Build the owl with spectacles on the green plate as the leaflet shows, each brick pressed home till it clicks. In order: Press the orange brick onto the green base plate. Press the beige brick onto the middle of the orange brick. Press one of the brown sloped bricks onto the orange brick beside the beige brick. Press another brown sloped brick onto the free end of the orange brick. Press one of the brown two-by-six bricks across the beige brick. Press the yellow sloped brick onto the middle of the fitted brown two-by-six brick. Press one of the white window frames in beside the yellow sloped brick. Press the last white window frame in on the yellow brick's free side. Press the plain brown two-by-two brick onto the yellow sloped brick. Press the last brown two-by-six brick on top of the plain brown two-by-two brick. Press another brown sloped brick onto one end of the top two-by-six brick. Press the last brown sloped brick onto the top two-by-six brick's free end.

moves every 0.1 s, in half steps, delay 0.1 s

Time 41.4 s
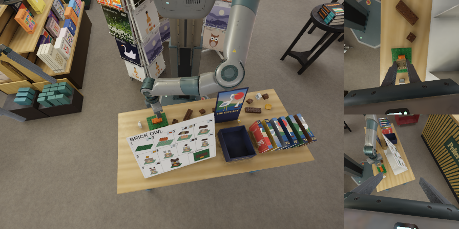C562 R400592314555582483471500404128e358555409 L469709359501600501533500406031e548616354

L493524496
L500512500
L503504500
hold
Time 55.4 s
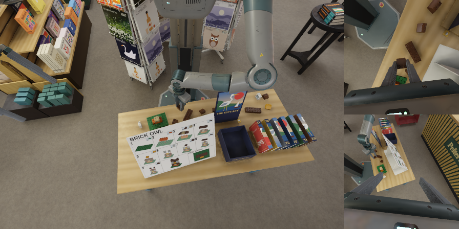C562 R401592314554582483471500404128e358555409 L495709369501600500557500418031e575620353

L367490448500556503500
L393498458500544503500
L430508473499530501500
L464512485499516501500
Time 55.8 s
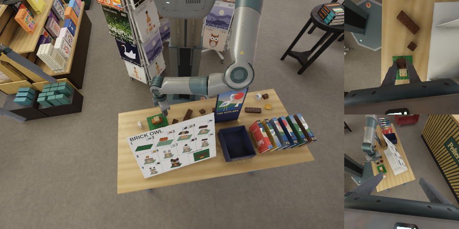C562 R401592314555582483471500404128e358555409 L477708362500600501534501406031e557616352

L486512494
L499508499
hold
hold
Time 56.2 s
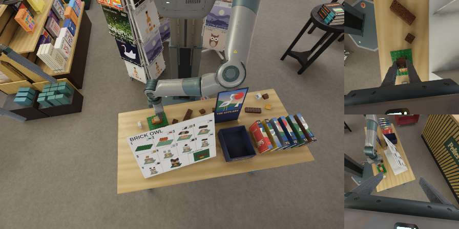C562 R401592314554582483471500404128e358555409 L474710360500600500530500404031e554617352

hold
hold
hold
L504498502
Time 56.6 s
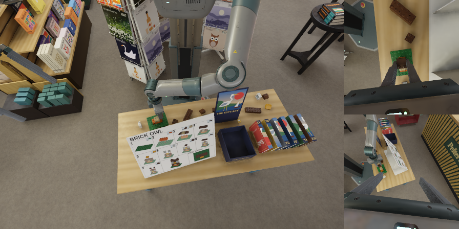C562 R401592314555582483471500404128e358555409 L474710360500600500530500405031e554617352

L507496502
hold
hold
L501498501
hold
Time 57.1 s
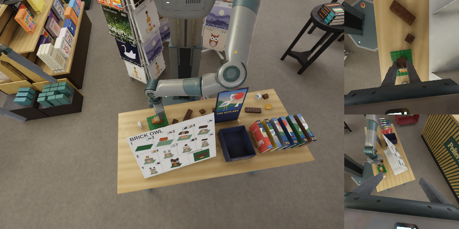C562 R401592314555582483471500404128e358555409 L474710360500600500530500405031e555616352

hold
L504508502
L508520503
L508530503
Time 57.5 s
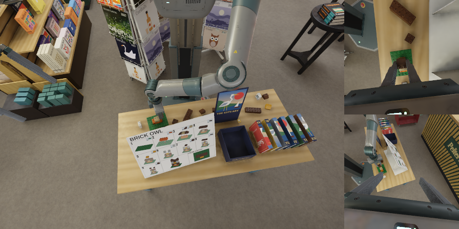C562 R401592314555582483471500404128e358555409 L474712360500600500530500405031e555617353

L506534503
L501530501
L499526501
L499520501
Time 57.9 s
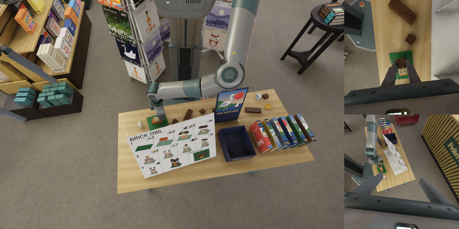C562 R401592314555582483471500404128e358555409 L475717360500600500530500405031e554619354

L500516503
L501512501
L501512501
L501514501
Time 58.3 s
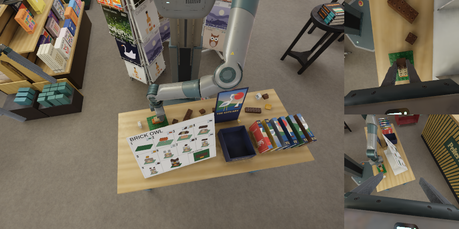C562 R401592314555582483471500404128e358555409 L474720360500600500530500405031e553621355

L503518503
L503518503
L504512502
L504506502
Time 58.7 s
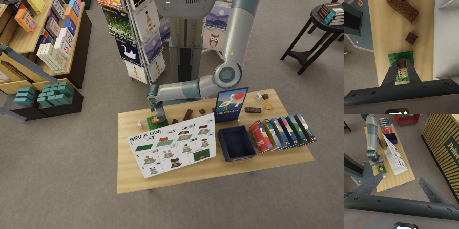C562 R401592314554582483471500404128e358555409 L474721360500600500530500405031e553621356

L504500502
hold
hold
hold
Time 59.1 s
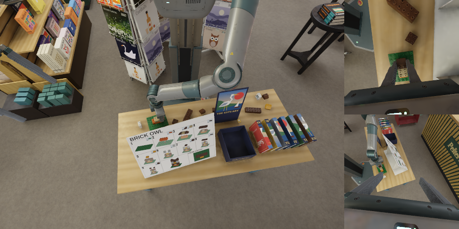C562 R401592314555582483471500404128e358555409 L474721360500600500530500404031e553621356

hold
hold
hold
R517510509500494503460 L501500501500500500521
R532524516501486504460 L501496501
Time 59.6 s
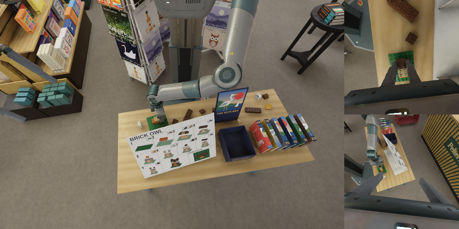C562 R401592314555582483471500404128e358555409 L474721360500600500530500405031e553621356

R559546530503474509460 L501480501
R578564541503466511462 L507458502
R598582550503456514500 L532434502499490501500e539478477
R609594556501450516500 L564420503499480501500e574474470
